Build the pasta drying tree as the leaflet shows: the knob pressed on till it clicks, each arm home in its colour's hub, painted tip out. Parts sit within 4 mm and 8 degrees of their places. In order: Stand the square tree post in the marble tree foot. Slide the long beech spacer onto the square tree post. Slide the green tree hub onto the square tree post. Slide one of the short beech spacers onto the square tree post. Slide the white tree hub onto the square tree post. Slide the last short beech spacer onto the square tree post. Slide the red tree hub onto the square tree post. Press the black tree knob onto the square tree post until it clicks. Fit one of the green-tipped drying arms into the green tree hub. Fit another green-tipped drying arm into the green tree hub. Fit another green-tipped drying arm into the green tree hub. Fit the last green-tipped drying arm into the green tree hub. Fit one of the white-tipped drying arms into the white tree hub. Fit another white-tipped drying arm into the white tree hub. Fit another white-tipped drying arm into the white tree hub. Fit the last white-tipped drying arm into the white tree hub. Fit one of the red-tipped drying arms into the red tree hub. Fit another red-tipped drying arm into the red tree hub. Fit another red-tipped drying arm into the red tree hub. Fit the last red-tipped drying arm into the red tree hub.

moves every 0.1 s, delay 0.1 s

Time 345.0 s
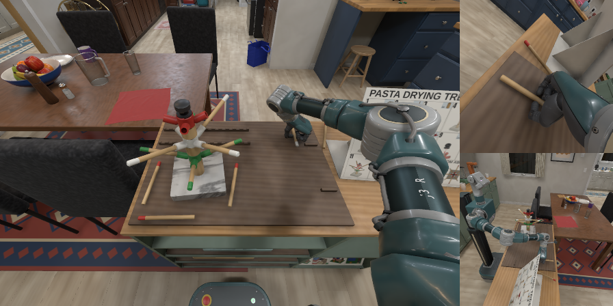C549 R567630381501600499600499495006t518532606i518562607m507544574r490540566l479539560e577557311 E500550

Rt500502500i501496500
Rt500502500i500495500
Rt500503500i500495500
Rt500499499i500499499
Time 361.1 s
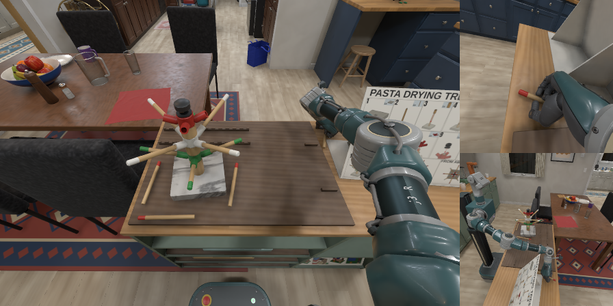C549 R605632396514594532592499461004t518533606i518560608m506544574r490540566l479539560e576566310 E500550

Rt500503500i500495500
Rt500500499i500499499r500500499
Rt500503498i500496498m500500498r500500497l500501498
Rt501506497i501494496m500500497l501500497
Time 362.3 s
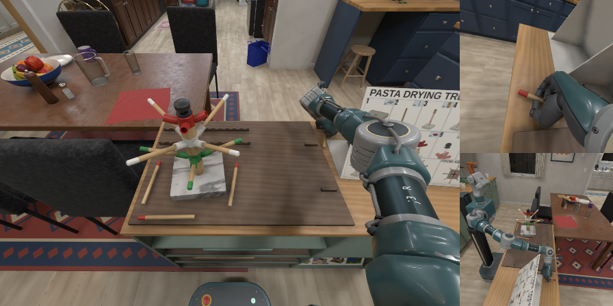C549 R605632397514594531592499461000t518535605i519556607m506544567r491540559l479539554e576566310 E500550

R497481498500498501500m500500497r499501498l500501498e508486498
R488467497501496502500t501504498i501495498m500501498r499501499
R476458494500493504500t501502499i501497499l500501499
R461457490500489505500m500501500r500502500
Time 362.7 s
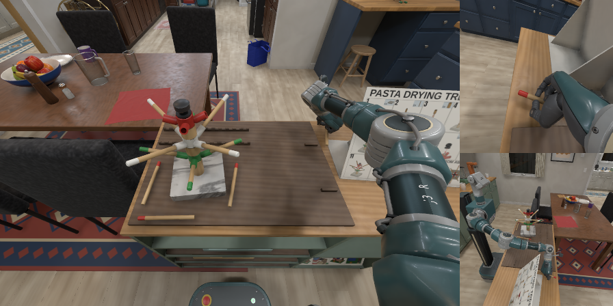C549 R602624396511594532594501465001t518535606i519556608m506544563r490541557l479541552e580561308 E500550

R450460488499487506500t500503499i501496498
R443463486499485507500t500504498i501495497e514477490
R442465487499484508500t500505498i500494497r500501499e509479493
R442467486499483509500t501506497i501493496m500500499e507483494
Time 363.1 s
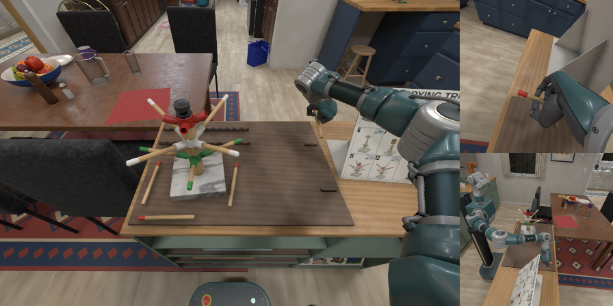C549 R582609391497595532598508483001t518535606i519556608m506545564r490543557l478541551e588551303 E500550

R443468487499482509500t501507497e504487496
R443467487499481509500e501486498
R443467487499480510500t501508497i501492496e500486498
R443468487499479510500
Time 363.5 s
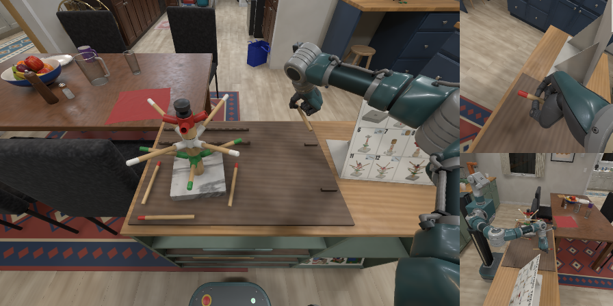C549 R559596386479594528598520507001t518535606i519556608m506545563r490543556l478541551e591544301 E500550

R444469488499479510500
R445469488498479510500
R445469488498478511500t501507497
R444468488499478511500t500505498i501495498l500501499e491493505
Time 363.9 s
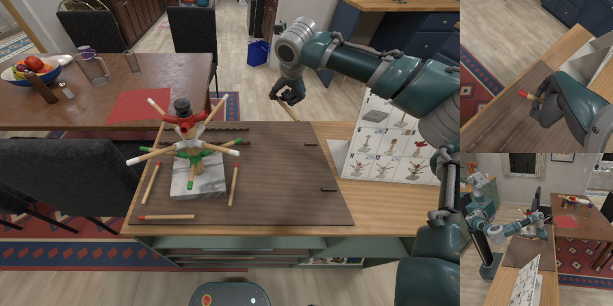C549 R537584381459590517588533534000t518535606i519556608m506545563r490543556l478541551e590539301 E500550

R444469488499478511500t501504498i501496498l500501500e489493506
R444469488499478511500m500500501e485492508
R445470489499477511500t501504498r500499501l501499501
R445469489499478511500i501495497
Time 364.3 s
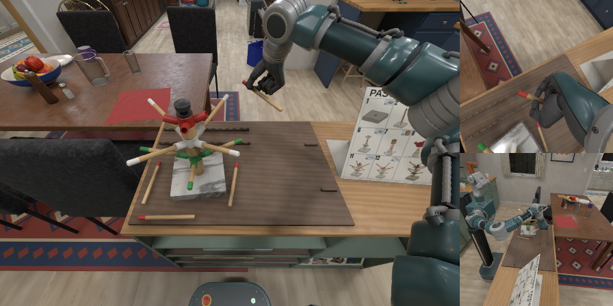C549 R514572376444583500568546558001t518535606i519556608m506545563r490543556l478542551e585536304 E500550

R444469489499478511500t500506498i501494497
R444470489499478511500t500507497i501493496r499501499
R443470489499479510500m500500499l500501499
R443471488499479510500t501508496i501492495e465496513
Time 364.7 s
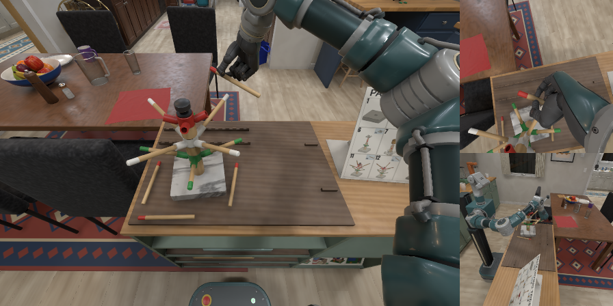C549 R491559372435573479539555574001t517535606i519556608m506545564r490543557l479541552e575535309 E500550

R442472486500480510500e463495512
R441476482500481510500e463497510
R440481477499481510500e461501510
R440488471499482509500e464505508
